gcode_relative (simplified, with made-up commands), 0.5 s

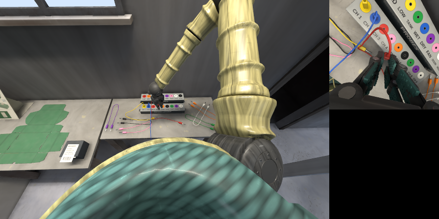R 592 -267 152, 16 -13 -98, 5 -99 14, 13. Base. Head -30 54. Camera 113 -37 840, 50 -29 -81, -51 -86 0

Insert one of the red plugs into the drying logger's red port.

G91 G1 X58.3 Y13.7 Z-22.2 A7.1 B-16.1 C-8.9 S6.7
